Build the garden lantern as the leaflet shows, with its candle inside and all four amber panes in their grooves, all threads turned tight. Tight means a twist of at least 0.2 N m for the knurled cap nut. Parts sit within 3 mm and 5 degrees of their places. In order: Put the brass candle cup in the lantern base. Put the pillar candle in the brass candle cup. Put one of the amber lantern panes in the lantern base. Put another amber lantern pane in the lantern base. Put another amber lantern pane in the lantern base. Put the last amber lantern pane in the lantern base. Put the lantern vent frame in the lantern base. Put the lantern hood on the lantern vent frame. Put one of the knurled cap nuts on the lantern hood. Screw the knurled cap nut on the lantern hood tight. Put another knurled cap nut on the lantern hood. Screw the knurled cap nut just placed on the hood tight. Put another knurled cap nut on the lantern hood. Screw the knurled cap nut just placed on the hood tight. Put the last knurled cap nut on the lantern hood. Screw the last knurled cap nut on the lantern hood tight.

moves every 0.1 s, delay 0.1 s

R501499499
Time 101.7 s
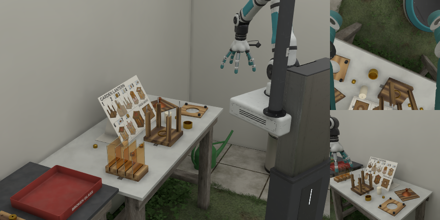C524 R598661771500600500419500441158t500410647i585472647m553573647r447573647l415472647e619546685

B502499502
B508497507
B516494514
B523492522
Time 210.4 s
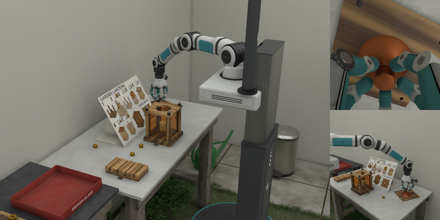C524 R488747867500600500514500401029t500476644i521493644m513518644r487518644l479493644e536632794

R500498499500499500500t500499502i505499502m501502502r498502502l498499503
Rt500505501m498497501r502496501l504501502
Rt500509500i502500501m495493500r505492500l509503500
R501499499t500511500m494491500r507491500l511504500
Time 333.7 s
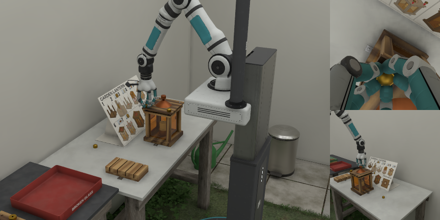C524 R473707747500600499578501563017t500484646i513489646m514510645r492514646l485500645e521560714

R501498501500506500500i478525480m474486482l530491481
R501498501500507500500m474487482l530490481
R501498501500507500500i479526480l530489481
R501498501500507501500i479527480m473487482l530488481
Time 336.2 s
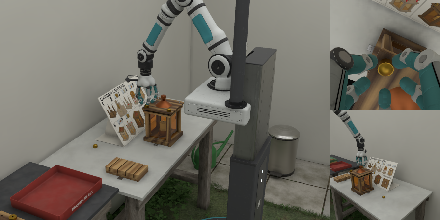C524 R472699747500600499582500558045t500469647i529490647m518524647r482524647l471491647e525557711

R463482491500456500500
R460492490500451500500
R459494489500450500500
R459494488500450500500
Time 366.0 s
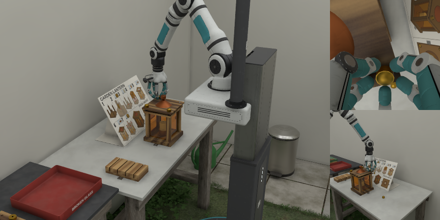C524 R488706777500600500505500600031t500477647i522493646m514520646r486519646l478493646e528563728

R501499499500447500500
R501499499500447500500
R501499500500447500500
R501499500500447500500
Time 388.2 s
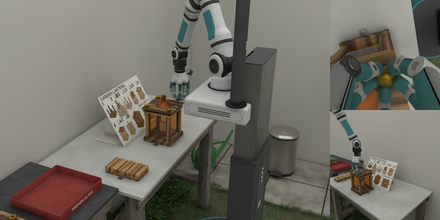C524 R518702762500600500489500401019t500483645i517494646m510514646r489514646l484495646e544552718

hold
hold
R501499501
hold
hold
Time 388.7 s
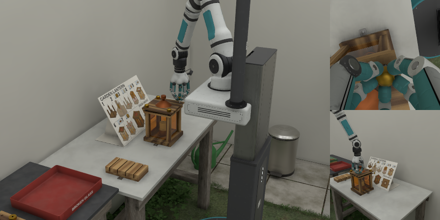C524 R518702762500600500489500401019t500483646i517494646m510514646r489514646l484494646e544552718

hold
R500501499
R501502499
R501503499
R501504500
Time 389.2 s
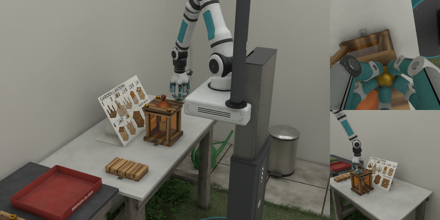C524 R518703762500600500489500401019t500483646i517494646m510514646r489514646l484494646e544552719

R501505500
R501505500
R501505499
hold
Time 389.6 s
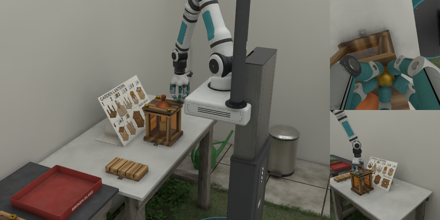C524 R518705762500600500489500401019t500483646i517494646m510514646r489514646l484494646e543553721

R501499500i489504495m495492496r508493495l509502496
Rt500508496i488504493m494491494r509492494l510502494
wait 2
Rl510502495
hold
Rt500507496i489504494m494491495r508492494
R501499499500513501500t500506497i490504495m495493496r507493495l508501496
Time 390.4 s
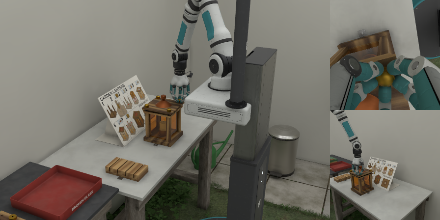C524 R518706762500600500489500401019t500483645i517494646m510514645r490514646l484495645e542553721

R501499499500535501500
R501500500500549500500
R500500500500552500500m494492496l509501496
R500499499500553500500t500508496i487505493m493490494r509490494l511502495
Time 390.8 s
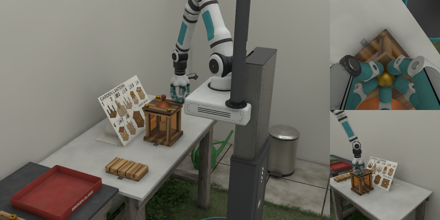C524 R518706762500600500440500420019t500483645i517494646m511514646r490514646l484495645e543553721

R501499499500553500500t500509495i485506492m491489493r509489493l512502494
R500500500500553500500
R500500500500553500500i486506492l513502493
R500499500500553500500m492490493
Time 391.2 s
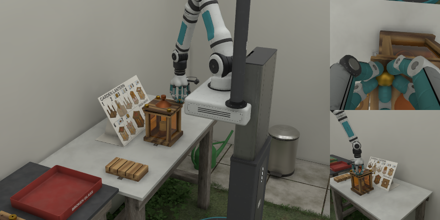C524 R518706762500600500401500487018t500483646i517494646m511514646r490514646l484495646e543553721

R500499500500553500500
R500500500500553501500
R500500500500553501500
R500499500500553500500
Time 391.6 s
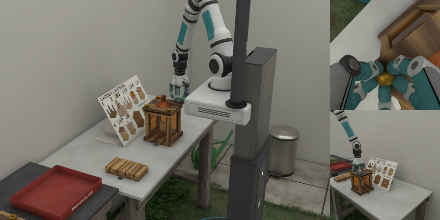C524 R518706762500600500421500561018t500483646i517494646m510514646r490514646l484494646e543553721

R500499500500553500500
R500499500500553500500
R500499500500553500500
R500499500500553500500
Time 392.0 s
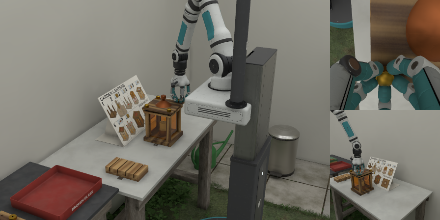C524 R518706762500600500488500599018t500483646i517494646m510514646r490513646l484494646e543553721

R500499500500553501500
R500499500500553501500
R500499500500553500500
R500499500500553500500
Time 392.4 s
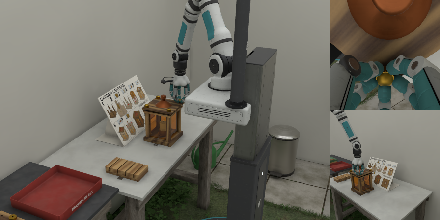C524 R518706762500600500563500578018t500483645i517494646m510514646r490514646l484494646e543553721

R500499500500553500500
R500499500500553500500
R500499500500553500500
R500499500500553500500
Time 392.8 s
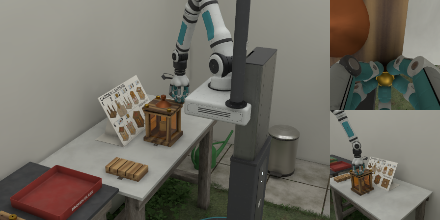C524 R518706762500600500599500510018t500483645i517494646m510514646r490514646l484495646e543553721

R500499500500553500500
R500499500501553500500m492491494r510490492l513501493
R500499500501545500500
R500499500500525500500
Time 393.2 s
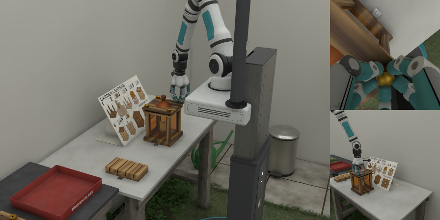C524 R518706762500600500578500437018t500483645i517494646m510514646r490514646l484495646e543553721

hold
hold
Rt500508496i488505493m493491494r508491493l511501495
R501499500500499500500t500503499i495502498m497496498r504496498l505500498
R501499500500498500500t500499500i500499500m500501500r500500501l499500500
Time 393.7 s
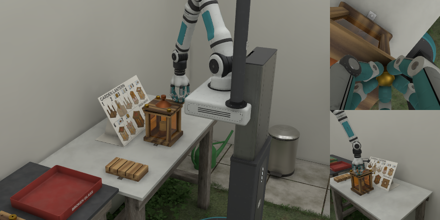C524 R518706762500600500569500427019t500483645i517494646m510514646r490514646l484495646e542553721

R500499500500494500500i501500500r500501500
R501500500500477500500m501501500
R501500500500458500500t500499500i501500500r500501499l499499500
R501500499500449500500t500497500i502499500m502501499r500502499l498499500
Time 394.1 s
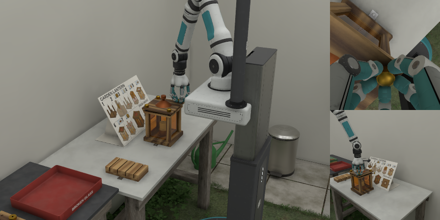C524 R518706762500600500579500439022t500482646i519494647m511516647r488515647l482494646e542553721

R501499499500447501500t500494500i505498500m504503499r498504499l495498500
R501499500500447501500m504504499r497504500l495499500
R501499500500447500500t500496501m502503501
R501499500500447500500l497499501
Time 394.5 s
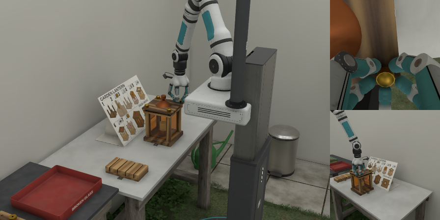C524 R518706762500600500599500512030t500477646i522493646m514519646r487519646l479493646e543553721

R501499500500447500500i501500500
R501500500500447500500
R501500499500447500500
R501499499500447500500
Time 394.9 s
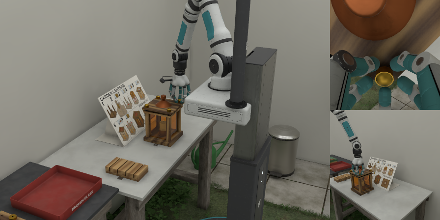C524 R518706762500600500560500580034t500475647i524492646m515520647r485520646l476492647e543553721

R501499499500447500500
R501499500500447500500
R501499500500447500500
R500499500500447500500
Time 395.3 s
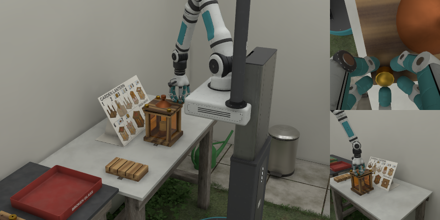C524 R518706762500600500485500599034t500475647i524492646m515520647r485520646l476492647e543553721

R500499500500447500500
R501500500500447500500
R501500499500447500500
R501499499500447500500
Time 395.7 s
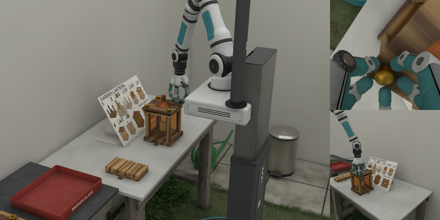C524 R518706762500600500419500559034t500475647i524492646m515520647r485520646l476492647e543553721

R501499500500447500500
R501499500500447500500
R501499500500447500500
R501499499500447500500
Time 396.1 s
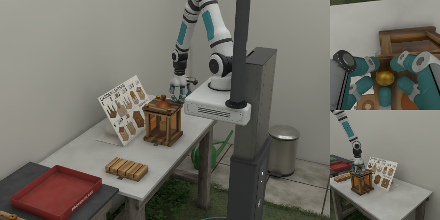C524 R518706762500600500401500483034t500475647i524492646m515520647r485520646l476492647e543553721

R501499499500447500500
R501499499500447500500
R501500500500447500500
R501500500500447501500
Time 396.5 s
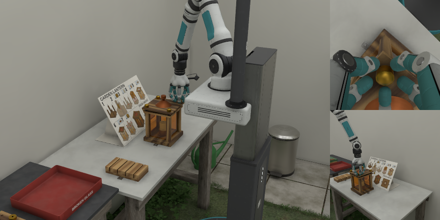C524 R518706762500600500443500418034t500475647i524492646m515520647r485520646l476492647e543553721

R501499500500447501500
R501499500501448500500
R501499499501461500500
R500499499500482500500
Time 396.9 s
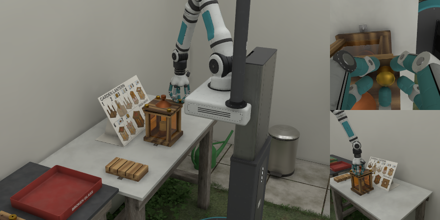C524 R518706762500600500518500402034t500475647i524492646m515520647r485520646l476492647e543553721

hold
hold
Rl501500500
Rt500504500i497501500m497497500r502498500l504501500
R502500500500505500500t500507500i493502500m495494500r504495500l507503500
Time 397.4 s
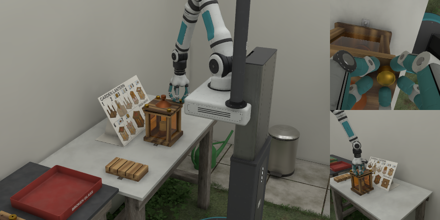C524 R517706762500600500534500406034t500475647i524492646m515520647r485520646l476492647e543553721

R502500500500523500500t500510500i490503500m494491500r506492500l510504500
R501499500500542500500t500505500i495502500m497495500r506492500l505502500
R500499499500552500500t500503500i495502500m498497499r501498500l506502499
R500500499500553500500t500504498i495502497m495495496r502496497l506501497
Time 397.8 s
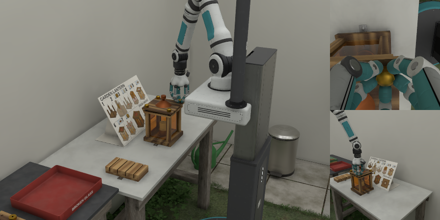C524 R518706762500600500501500400021t500482647i518494647m511515648r489516648l483495648e543553721

R501500500500553500500t500508495i489505493m491490493r505491493l511503493
R501500500500553500500t500512493i484507489m488487490r509487491l516504490
R501499500500553500500
R500498500500553500500i486507491m490487491
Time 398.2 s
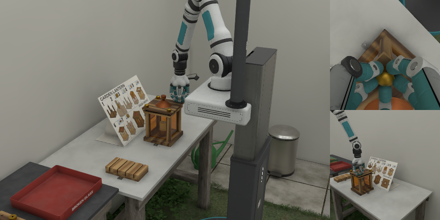C524 R518706762500600500429500429019t500483646i517494646m511514647r490515646l484495647e543553721

R500498499500553500500
R500498500500553500500
R500499500500553500500
R500499500500553500500
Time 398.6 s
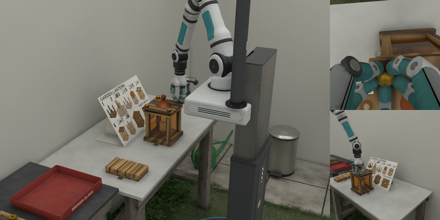C524 R518706762500600500400500501019t500483646i516494646m511514647r490514646l484495646e543553721

R500498500500553500500
R500498500500554500500
R500498500501554500500
R500498500501553500500m489488491l515502491
